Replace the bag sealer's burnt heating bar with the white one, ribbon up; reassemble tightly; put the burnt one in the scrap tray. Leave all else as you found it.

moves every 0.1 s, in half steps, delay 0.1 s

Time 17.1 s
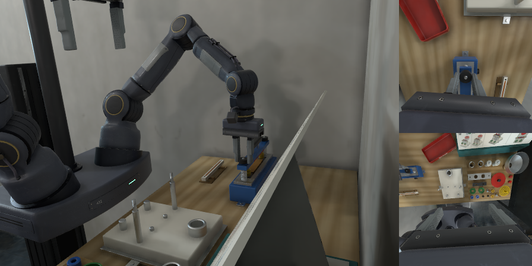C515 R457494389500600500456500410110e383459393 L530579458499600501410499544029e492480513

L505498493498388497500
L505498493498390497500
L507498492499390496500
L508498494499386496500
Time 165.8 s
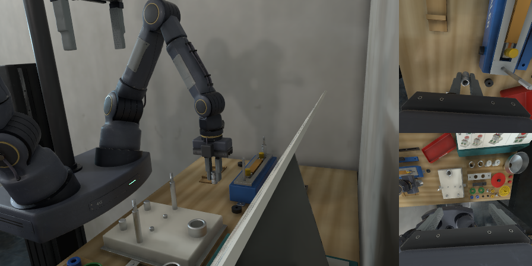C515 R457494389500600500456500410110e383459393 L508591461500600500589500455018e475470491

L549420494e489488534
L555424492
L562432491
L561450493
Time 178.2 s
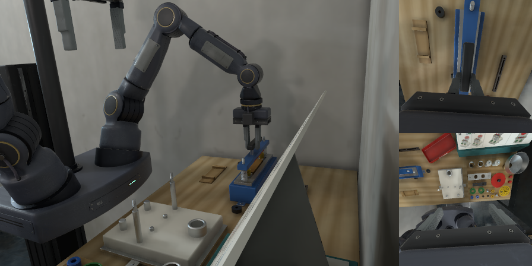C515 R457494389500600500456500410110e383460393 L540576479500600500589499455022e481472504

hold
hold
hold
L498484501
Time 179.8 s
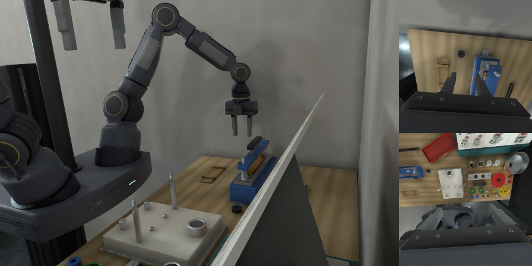C515 R457494389500600500456500410110e383460393 L537578519500600500589500455044e476469521

L494584538
L496578524
L496558511
L497534502
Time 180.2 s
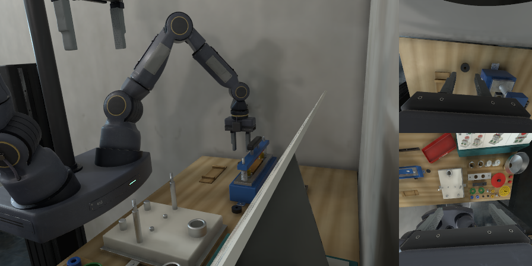C515 R457494389500600500456500410110e383460393 L536597527500600500589500455044e487477522

L497514500
hold
hold
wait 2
L498524501
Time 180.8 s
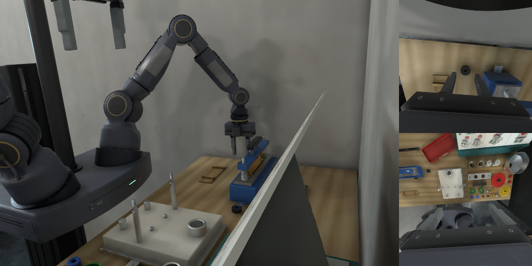C515 R457494389500600500456500410110e383460393 L536599527500600500589500455044e488478522

L498550501
L498554501
L499540498
L497520500
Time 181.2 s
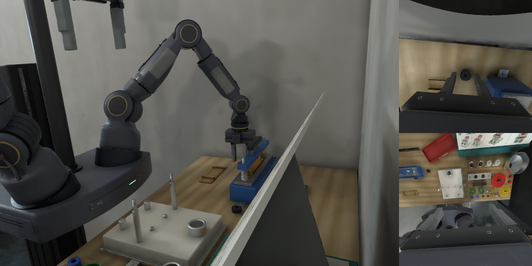C515 R457494389500600500456500410110e383460393 L536607527500600500589500455044e493483522

hold
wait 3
L499498498500500500478
hold
hold
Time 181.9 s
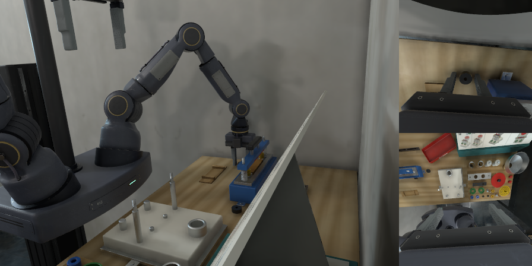C515 R457494389500600500456500410110e383460393 L536610527500600500589500455044e494485522

hold
hold
hold
L498490501
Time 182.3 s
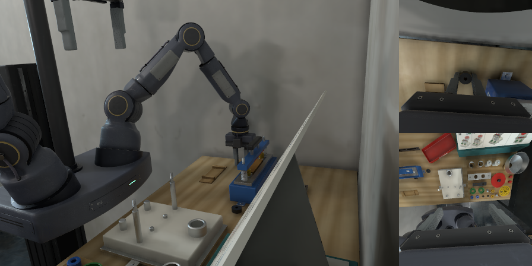C515 R457494389500600500456500410110e383460393 L536610527500600500589500455029e494485522

L498476501
L500452497500494500490
L505424493500482500500
L513408487500458500500e457458488
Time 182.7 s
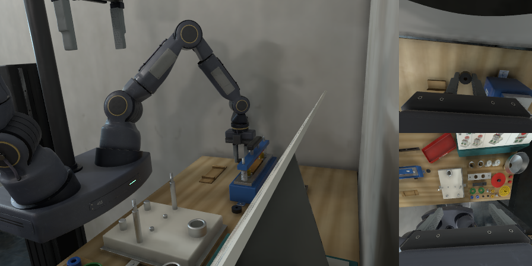C515 R457494389500600500456500410110e383460393 L537605527500600500590500457029e491482522

L524402479500432500500
L532410472500414500500
L535426470500406500500
L535440470500402500500
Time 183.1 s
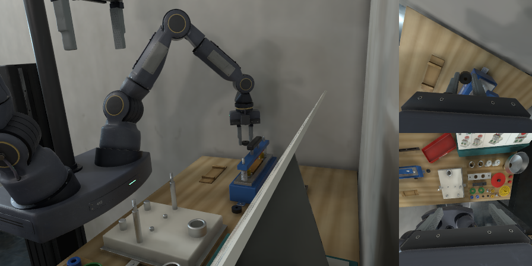C515 R457494389500600500456500410110e383460393 L542585523500600500600500502028e483474517

L535450470500400500500
L536458469500400500500
L536466469500398500500
L532478472500408500500
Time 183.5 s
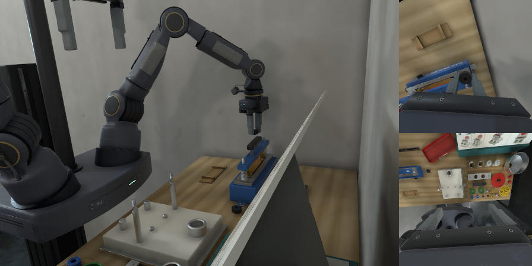C515 R457494389500600500456500410110e383460393 L550573516500600500573500569028e483473507

L524494479500428500500
L516506488500454500500
L506514495500478500500
L499512498
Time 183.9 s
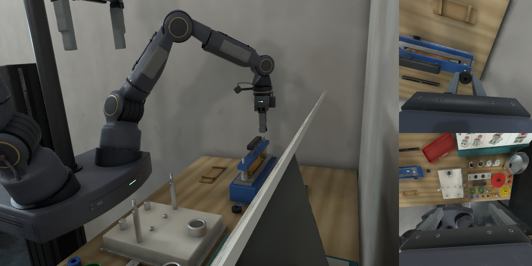C515 R457494389500600500456500410110e383460393 L556572511500600500525500597028e488477499

hold
L497500500
hold
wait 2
L498504501
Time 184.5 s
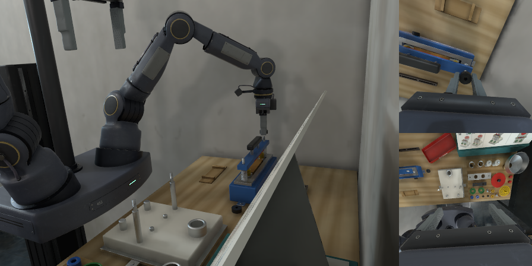C515 R457494389500600500456500410110e383460393 L556573511500600500524500597028e488477499

L498508501
L497514500
L497518500
L498520501
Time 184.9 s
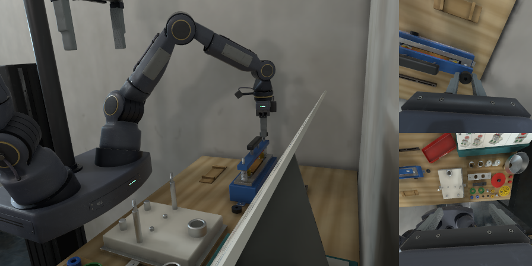C515 R457494389500600500456500410110e383460393 L556576511500600500524500597028e488478499

L498518501
L497510500
hold
hold
L498502501500544500500
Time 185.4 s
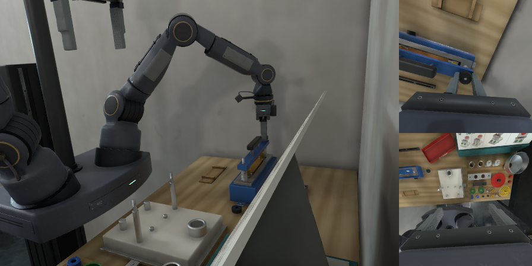C515 R457494389500600500456500410110e383460393 L556579511500600500524500597028e490479498

L498502501500590500500
L498502501500610500500
L498502501500610500500
L497502500499610498500
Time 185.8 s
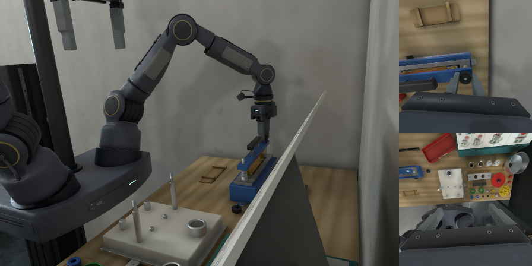C515 R457494389500600500456500410110e383460393 L556579511500600500576500565028e490479505

L497502500499612498500
L497502500500608500500
L497502500500610500500
L497502500500608500500
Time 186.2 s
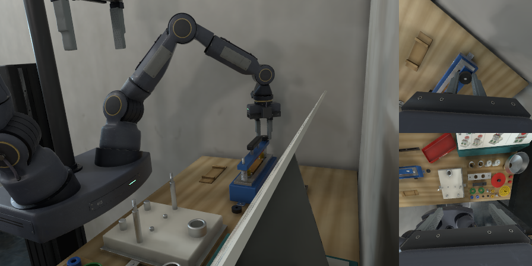C515 R457494389500600500456500410110e383460393 L556579511500600500600500499028e489478510

L497502500500612500500
L497502500500610500500
L497502500500612500500
L497502500500610500500
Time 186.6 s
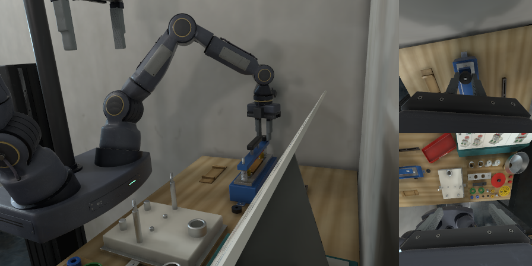C515 R457494389500600500456500410110e383460393 L556579511500600500561500421028e489479517

L497502500500610500500
L497502500500608500500
L497502500500610500500e503510533
L497502500500612500500
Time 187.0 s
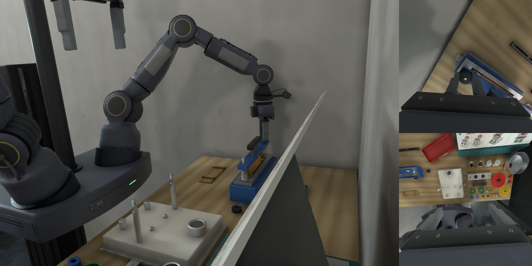C515 R457494389500600500456500410110e383460393 L556579511500600500484500401028e490480523

L497502500500610500500
L497502500500610500500
L497502500500604500511
L497502500500564500500
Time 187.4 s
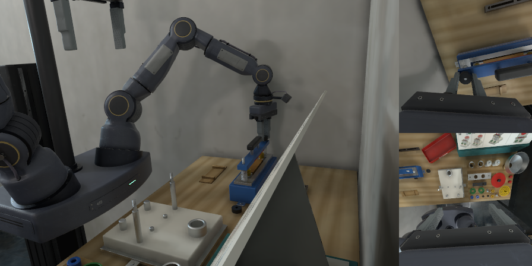C515 R457494389500600500456500410110e383460393 L556579511500600500423500436028e490481527

hold
L498502501
L498498501500494500500
L497498500500456500500
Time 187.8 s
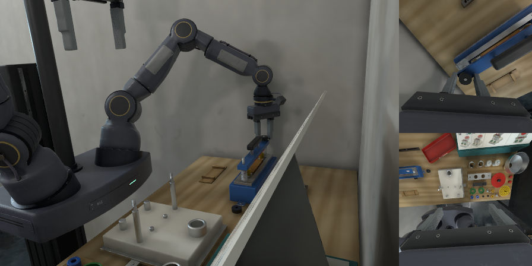C515 R457494389500600500456500410110e383460393 L556580511500600500408500460039e490482529

L497498500500414500500
L497498500500394500500
L497496500500392500500
L497496500500394500500
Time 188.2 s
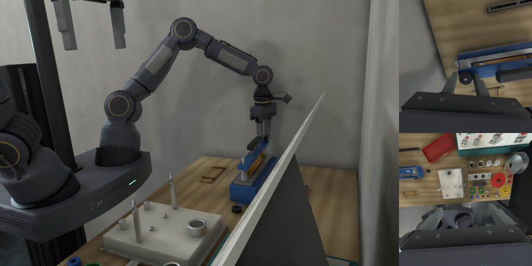C515 R457494389500600500456500410110e383460393 L556580511500600500450500414039e490481524

L497498500500392500500
L497500500500392500500
L499498498500390500500
L499498498500390500500
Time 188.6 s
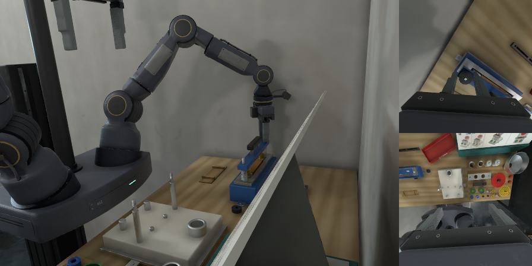C515 R457494389500600500456500410110e383460393 L556580511500600500528500404039e490479519

L498498501500392500500
L498498501500392500500
L497498500500394500500
L497498500500390500500
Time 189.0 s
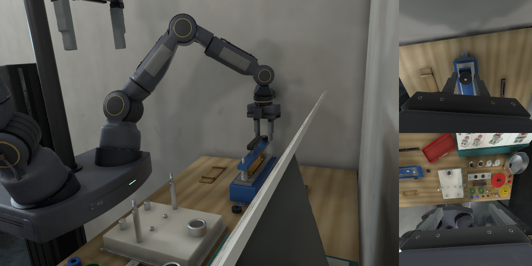C515 R457494389500600500456500410110e383460393 L556580511500600500589500454039e490479513

L497498500500390500500
L497498500502392499500
L497498500502394499500
L498498501500392500500
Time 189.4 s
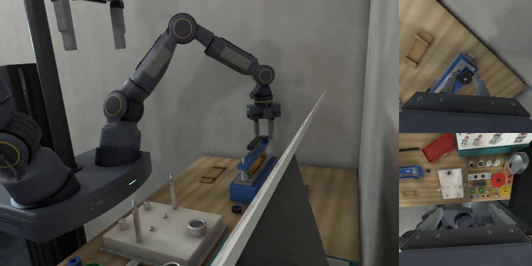C515 R457494389500600500456500410110e383460393 L556580511500600500597500524039e490478508

L498498501500390500500e504504473
L497498500500394500500
L497498500500402500482
L497500500500438500500
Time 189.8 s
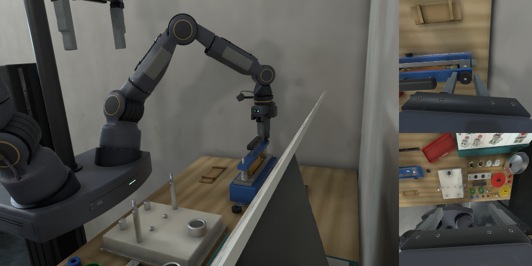C515 R457494389500600500456500410110e383459393 L556579511500600500549500587039e490479502

hold
L498498501
L498498501500500500500
hold
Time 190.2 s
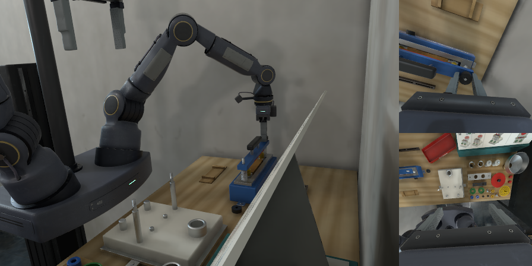C515 R457494389500600500456500410110e383459393 L556580511500600500524500597029e490479499

L498498501500508500500
L498498501500546500490
L498498501500586500500
L498498501500602500500
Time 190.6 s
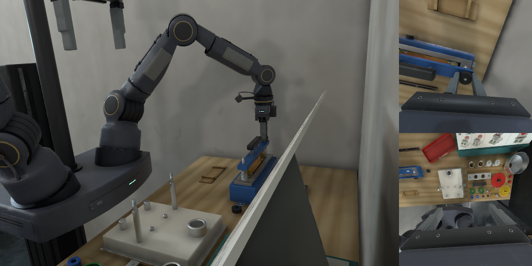C515 R457494389500600500456500410110e383459393 L556580511500600500538500593029e490479500

L497498500500608500500
L497498500500608500500
L497498500500608500500
L497498500500610500500
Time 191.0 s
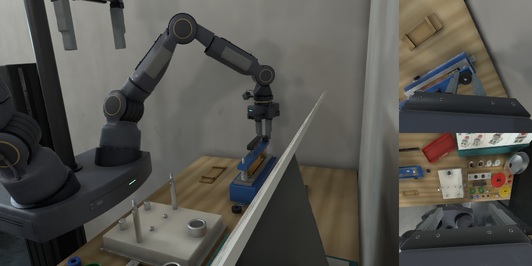C515 R457494389500600500456500410110e383459393 L556580511500600500596500529029e490478509

L497498500500608500500
L497498500500606500500
L497498500500608500500
L497498500500608500500
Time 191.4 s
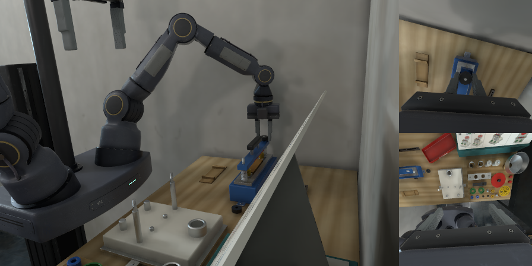C515 R457494389500600500456500410110e383459393 L556580511500600500591500459029e490478513

L497498500500608500500
L497498500500608500500
L497498500500606500500
L497498500500608500500
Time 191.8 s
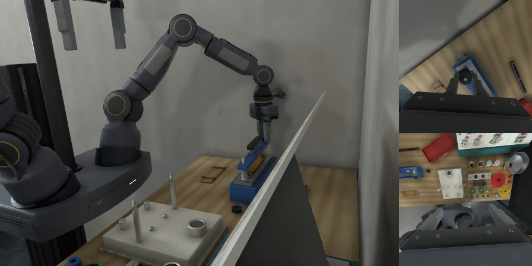C515 R457494389500600500456500410110e383459393 L556580511500600500524500403029e490479520

L497498500500610500500
L497498500500608500500
L497498500500610500500
L497498500500608500500
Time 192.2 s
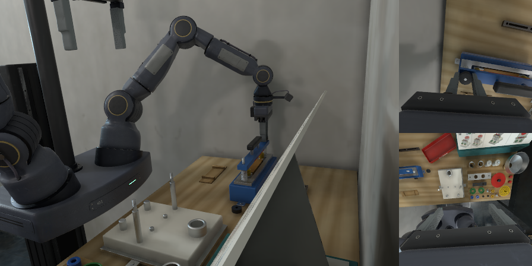C515 R457494389500600500456500410110e383459393 L556580511500600500446500416029e490481526

L497498500500600500510
L498498501500564500500
L498498501500522500500
hold
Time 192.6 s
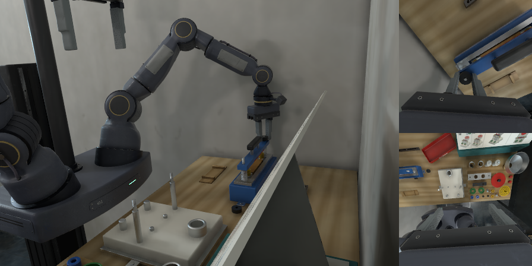C515 R457494389500600500456500410110e383459393 L556580511500600500409500459029e490482528

hold
L497498500
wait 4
L496498498
hold
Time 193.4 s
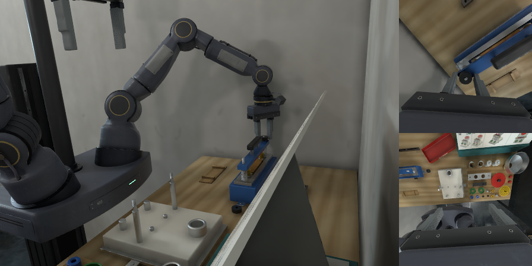C515 R457494389500600500456500410110e383459393 L556580511500600500408500460039e490482528

hold
hold
L498498501500456500500
L497498500500410500500
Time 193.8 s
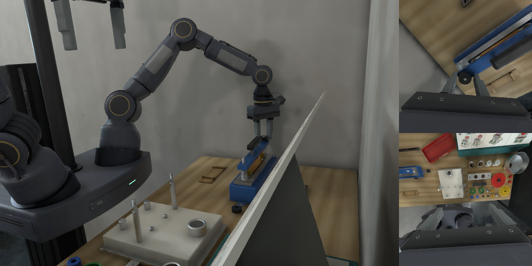C515 R457494389500600500456500410110e383459393 L556580511500600500410500456039e490482528

L499498498500394500500
L497498500500392500500e502498483
L497498500500390500500
L497498500500392500500
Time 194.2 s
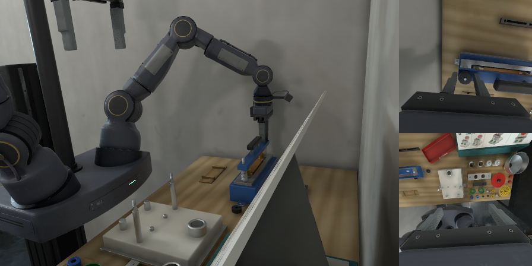C515 R457494389500600500456500410110e383459393 L556580510500600500468500405039e490480524

L499498498500392500500
L500498500500390500500
L498498501500394500500
L497498500500392500500
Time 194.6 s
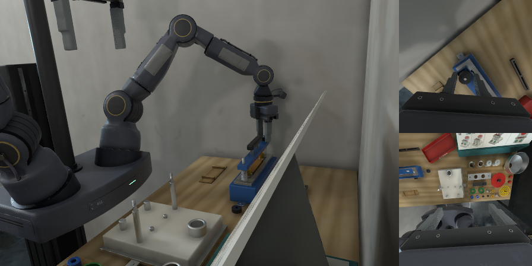C515 R457494389500600500456500410110e383460393 L556580511500600500547500412039e490479519

L497500500500392500500
L497500500500392500500
L497498500500390500500
L497496500500392500500
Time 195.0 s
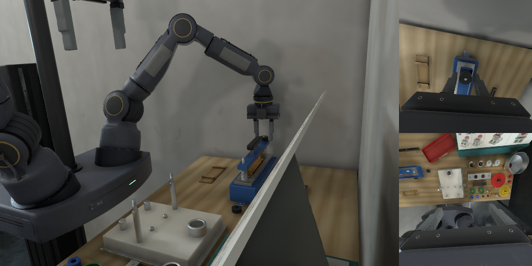C515 R457494389500600500456500410110e383460393 L556580510500600500597500474039e490479513

L498498501500394500500
L498500501500392500500
L497498500500392500500
L497498500500394500500
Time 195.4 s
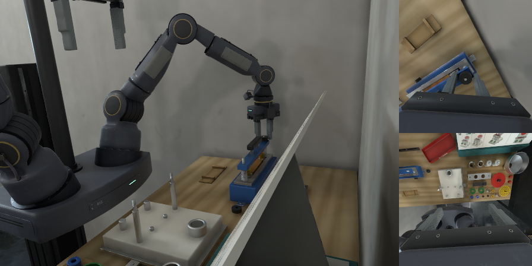C515 R457494389500600500456500410110e383460393 L556580511500600500586500552039e490479507

L497498500500392500500
L498498501502398499483
L497498500500436500500
L497498500500478500500
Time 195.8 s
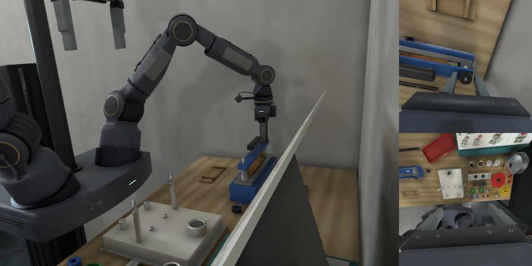C515 R457494389500600500456500410110e383460393 L556580511500600500528500596039e490479499

hold
hold
hold
L499498498500508500500
L499500498500546500490
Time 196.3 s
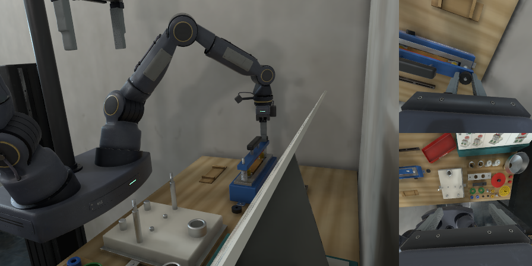C515 R457494389500600500456500410110e383460393 L556580511500600500524500597029e490479498

L499500498500586500500
L499500498500604500500
L499500498500610500500
L499500498500610500500
